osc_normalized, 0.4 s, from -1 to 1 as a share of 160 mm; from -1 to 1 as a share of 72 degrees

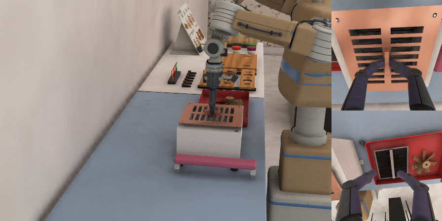R 359 -289 955, 0 0 -100, -17 -99 0, 48, tips 0 -33 146, 0 32 146. L 352 -2 927, 0 0 -100, 0 100 0, 5, tips 0 12 145, 0 -10 146. Base. Camera 226 1775 1576, 16 -93 -35, -99 -17 0

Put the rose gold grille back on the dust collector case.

[0.000, 0.000, 0.000, 0.000, 0.000, 0.000, 0.23, 0.000, 0.000, 0.000, 0.000, 0.000, 0.000, 0.002, -0.003, -0.007, 0.000, 0.000, 0.000, 1.00, 0.000, 0.000, 0.000, 0.000, 0.000, 0.000, 0.000, 0.000, 0.000]
